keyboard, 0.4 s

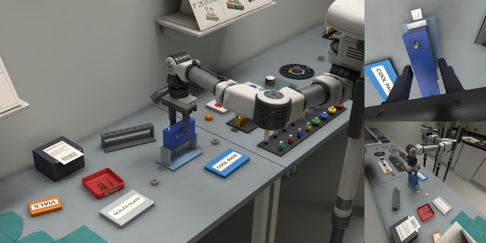R -14 917 1515, 0 100 0, -73 0 69, 44. Base. Camera 1038, 0 51 86, 100 0 0

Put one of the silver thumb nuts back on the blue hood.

> d2 r19 w1
